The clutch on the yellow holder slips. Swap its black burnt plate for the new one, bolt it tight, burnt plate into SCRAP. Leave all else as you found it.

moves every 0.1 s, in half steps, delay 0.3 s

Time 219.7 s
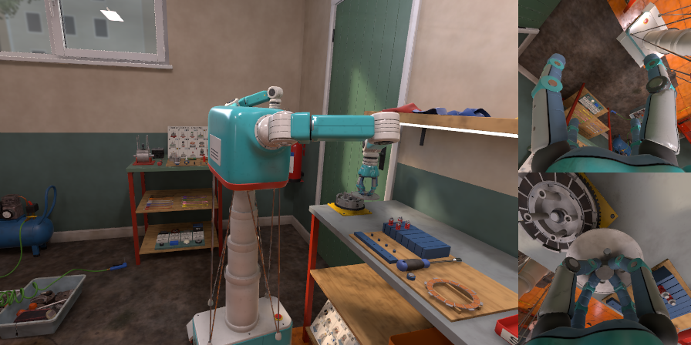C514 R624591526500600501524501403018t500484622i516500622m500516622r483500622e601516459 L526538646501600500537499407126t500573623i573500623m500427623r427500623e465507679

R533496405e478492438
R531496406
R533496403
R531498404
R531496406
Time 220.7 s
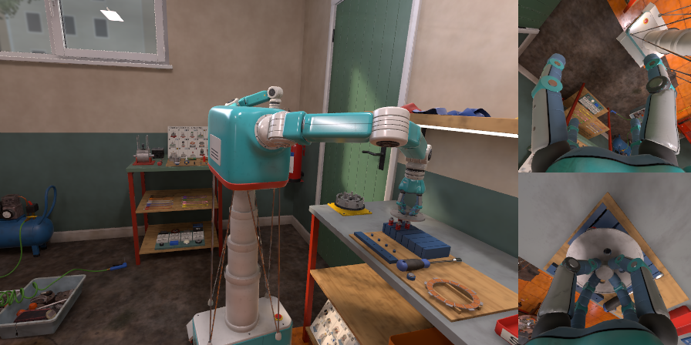C514 R642591473500600501524501403018t500484622i516500622m500516622r483500622e589514430 L526538646501600500537499407126t500573623i573500623m500427623r427500623e465507679

R508536471
R504540484500500500500
R502534493
R499526496
R498518499
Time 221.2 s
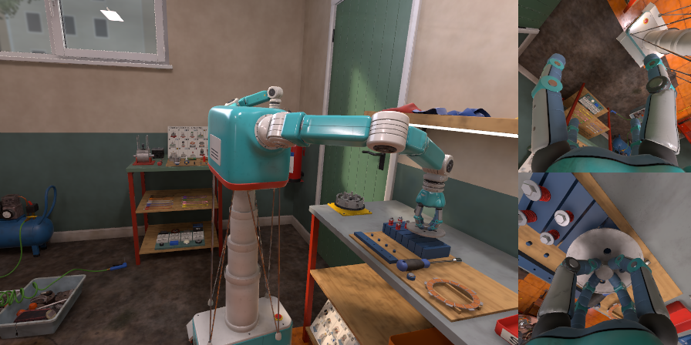C514 R647600459500600500524500403018t500484622i516500622m500516622r483500622e588518428 L526538645501600500537499407126t500573623i573500623m500427623r427500623e465507679

R498510501
R500502500
hold
hold
R500502500t500511494i483500491m500483491r517500491
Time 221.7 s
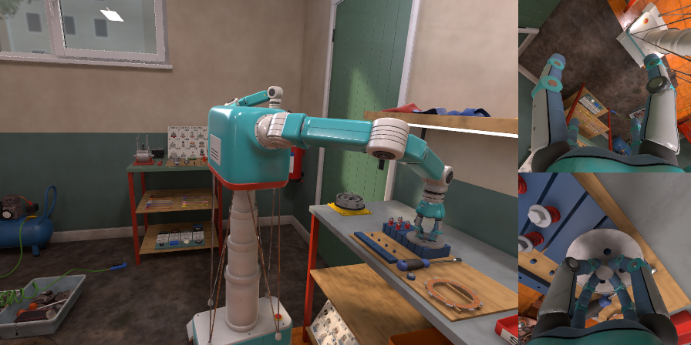C514 R647605458500600500524500403018t500484622i516500622m500516622r483500622e589521429 L525538645501600500537499407126t500573623i573500623m500427623r427500623e465507679

Rt500501500i499500500m500499500r501500500
R498502501500500500500t500498500i501500500m500501500r499500500
Rt500497500i502500500m500502500r498500500e503498503
Rt500497500i503500500m500503500r497500500
Rt500495500i506500500m500505500r495500500
Rt500493501i508500501m500507501r494500501
Rt500493501i508500501m500507501r493500501
Rt500493501i507500501m500507501r493500501
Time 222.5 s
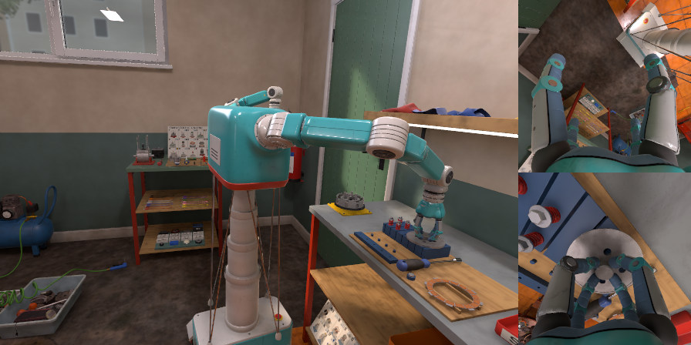C514 R647605458500600500524500403024t500481622i518500622m500519622r481500622e589520429 L525538646501600500537499407126t500573623i573500623m500427623r427500623e465507679

Ri506500501m500506501r494500501
Rt500496501i505500501r495500501
Rt500503499i495500499m500495499r505500499
Rt500514495i481500492m500481492r519500492
Rt500522490i469500484m500470484r530500484
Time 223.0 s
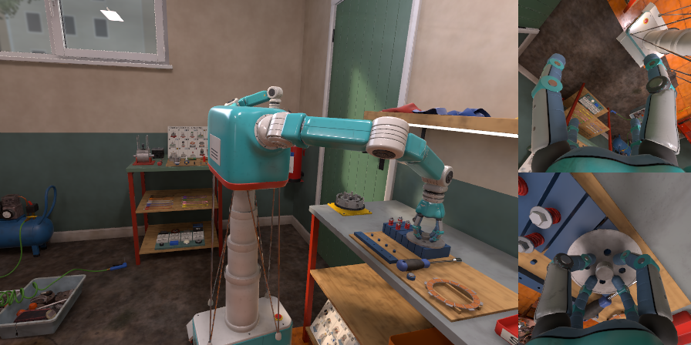C514 R647605459500600500524500403039t500473623i526500623m500526623r474500622e589520429 L525538646501600500537499407126t500573623i573500623m500427623r427500623e465507679

Rt500520490i472500484m500472484r527500484
Rt500508496i485500492m500485492r516500492
Rt500503499i492500497m500492497r509500497
Rt500501500i497500499m500497499r503500499
Rt500499500i501500500m500501500r499500500
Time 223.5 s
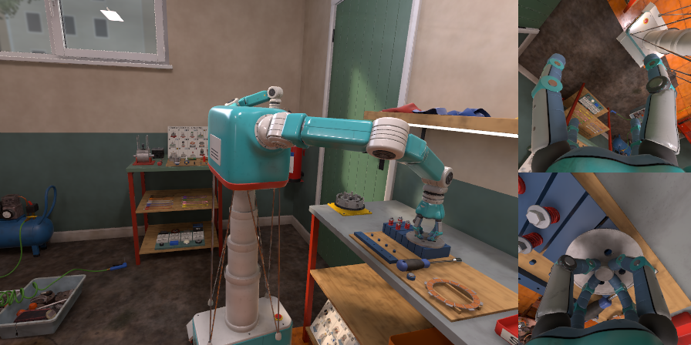C514 R647606459500600500524500403019t500484619i516500619m500516619r483500619e589521429 L526538646501600500537499407126t500573623i573500623m500427623r427500623e465507679

Rt500498499i502500499m500502499r499500499
Ri501500499m500501499
hold
hold
hold
Rt500498500i503500500m500503500r497500500
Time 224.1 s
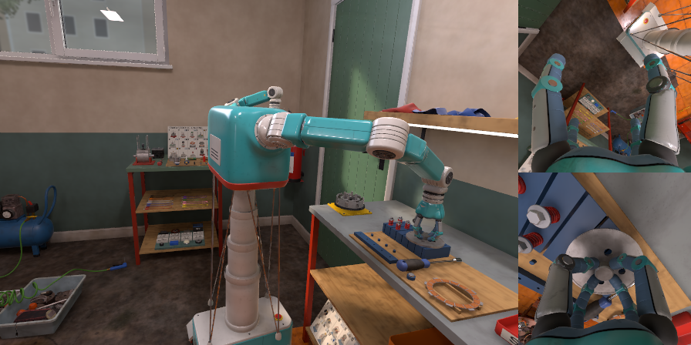C514 R647606458500600500524500403024t500481619i518500619m500519619r481500619e589521429 L526538646501600500537499407126t500573623i573500623m500427623r427500623e465507679

Rr496500500
Rt500498501
Rt500496502i505500502m500505502r495500502
Rt500494503i506500503m500506503r495500503
R499498498t500494503i506500503m500506503r495500503
Rt500494502i505500502m500505502
Rt500496502r496500502
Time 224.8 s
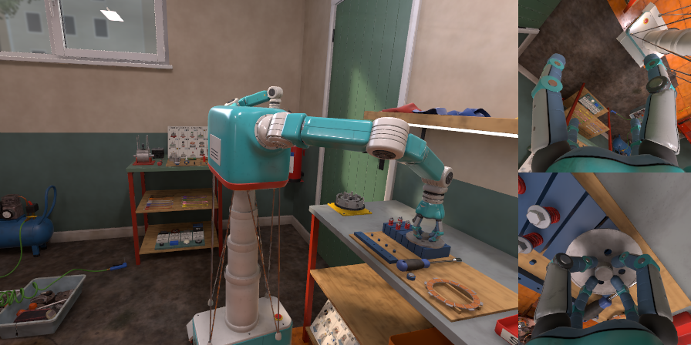C514 R647605459500600500524500403034t500476620i523500621m500523621r476500621e589521429 L525538646501600500537499407126t500573623i573500623m500427623r427500623e465507679

Rt500496501i504500501m500504501
R498494499t500497501r496500501
R498480499m500503501r496500501
R499466498t500501500i501500500m500501500r498500500
R498460501t500501500
R498468501
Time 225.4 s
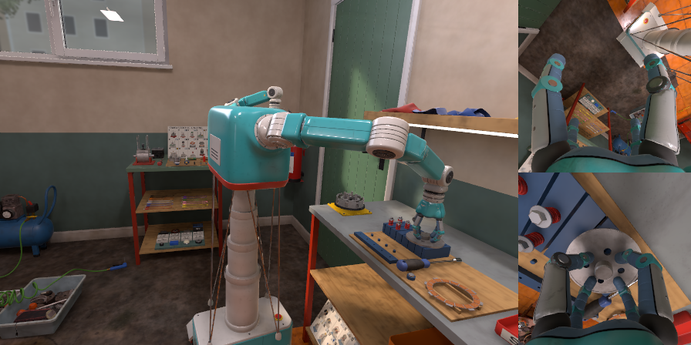C514 R647603458500600500524500403046t500470623i529500623m500529623r471500623e589519429 L526538645501600500537499407126t500573623i573500623m500427623r427500623e465507679

hold
hold
hold
Rt500495502i505500502m500505502r496500502
Rt500475504i524500504m500524504r476500504
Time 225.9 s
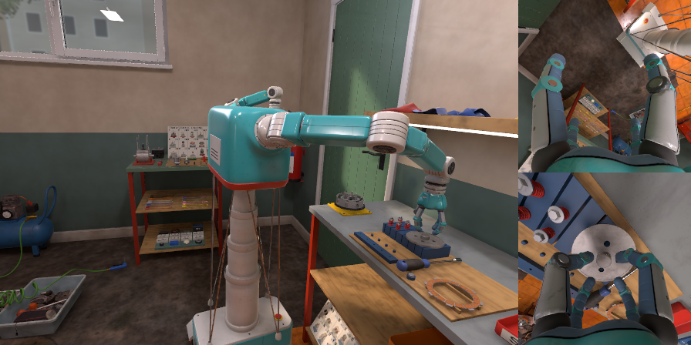C514 R647598458500600500524500403045t500471623i529500623m500529623r470500623e588517428 L526538645501600500537499407126t500573623i573500623m500427623r427500623e465507679

Rt500447495i553500495m500553495r448500495
Rt500438481i565500479m500565479r435500479
Rt500450473i554500472m500554472r447500473
Rt500473478r469500477
hold
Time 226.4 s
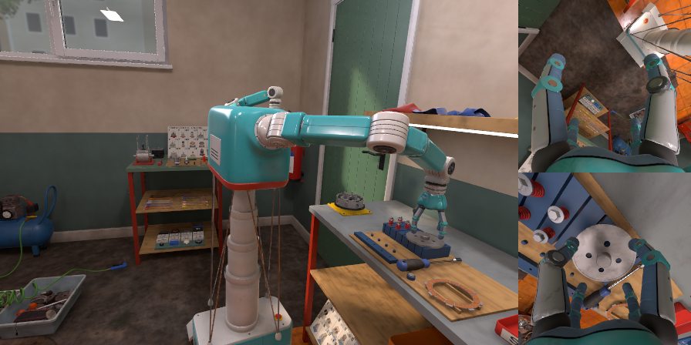C514 R647598458500600500524500403126t500422621i575500622m500575622r425500622e588517428 L526538645501600500537499407126t500573623i573500623m500427623r427500623e465507679

hold
hold
R492490523t500506505i492500508m500492507r511500509
R482482547t500512510i488500510m500488510r511500509
R476476563t500509507i490500508m500490508r512500509
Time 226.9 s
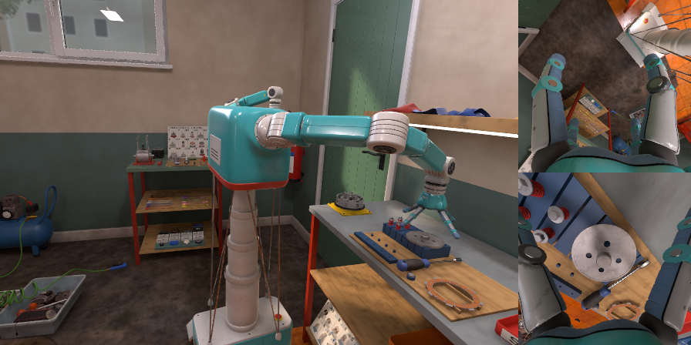C514 R647598458500600500524500403126t500396600i604500600m500604601r397500601e588517428 L526538646501600500537499407126t500573623i573500623m500427623r427500623e465507679

R475476572i496500502m500497502r513500509
R473478579500502500500i501500498m500501498r512500509
R470482584t500497495i508500493m500508493r507500505e517488530
R469486588t500505502i515500486m500515486r506500504e522490540
R468490592t500507505
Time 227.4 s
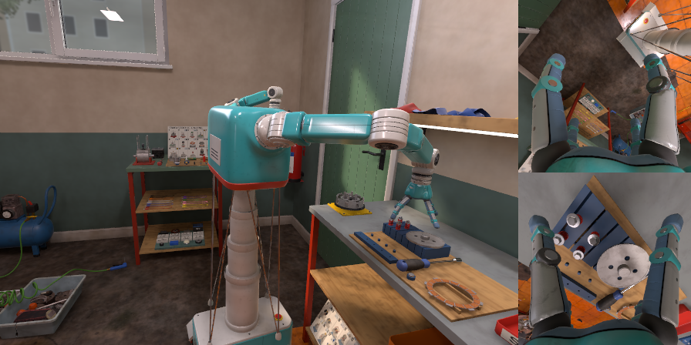C514 R641593476500600500524500403126t500408612i590500614m500590614r414500615e590514432 L526538645501600500537500407126t500573623i573500623m500427623r427500623e465507679

R466494593t500509507i507500493m500507493r502500501
R467496595t500505503i494500506m500494506r512500505
R465496595t500503502i498500502m500498502r501500500
R465496595t500504503i490500508m500490508
R465496595i492500505m500491506r495500498
